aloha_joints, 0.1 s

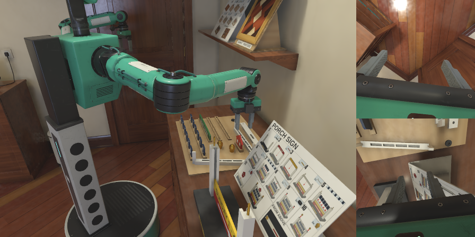R joints 101 100 -107 101 -93 85 -53, 392 -656 231, -1 0 -100, 82 -58 -1, 44. L joints 128 69 -111 115 108 -98 44, 477 375 434, 0 0 -100, 0 100 0, 110. Torso joints 673. Base. Camera -369 -1130 705, 58 68 -44, 74 -67 -5
[2.237, 1.209, -1.941, 2.003, 1.884, -1.710, 0.773, 1.00, 1.757, 1.741, -1.862, 1.769, -1.626, 1.480, -0.921, 0.40, 0.673, 0.000, 0.000, 0.000]

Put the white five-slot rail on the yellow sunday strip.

[2.238, 1.210, -1.941, 2.004, 1.885, -1.711, 0.773, 1.00, 1.716, 1.617, -1.884, 1.740, -1.607, 1.410, -0.831, 0.40, 0.673, 0.000, 0.000, 0.000]
